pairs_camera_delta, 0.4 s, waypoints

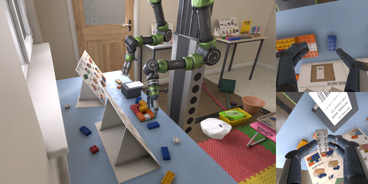R -88 -144 1381, -26 93 26, -22 20 -95, 26, tips 0 -21 144, 12 22 146, -12 22 146. L 83 101 1031, 0 88 48, 21 47 -86, 77, tips 0 47 145, 12 -47 146, -12 -47 147. Base. Camera 660, 1 -88 -47

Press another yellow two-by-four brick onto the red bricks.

R: position x=+65 y=+39 z=-106 rotation rx=-18.9 ry=+33.2 rz=+6.2 grip=-15 thumb thumb_x=+0 thumb_y=+19 thumb_z=-7 index index_x=+0 index_y=-17 index_z=-6 middle middle_x=+0 middle_y=-17 middle_z=-6 | L: position x=+37 y=+26 z=-46 rotation rx=-0.7 ry=-40.6 rz=-21.9 grip=-1 thumb thumb_x=+0 thumb_y=-1 thumb_z=+0 index index_x=+0 index_y=+0 index_z=+0 middle middle_x=+0 middle_y=+0 middle_z=+0 | base forward=+0 left=+0 turn_left=+0.0
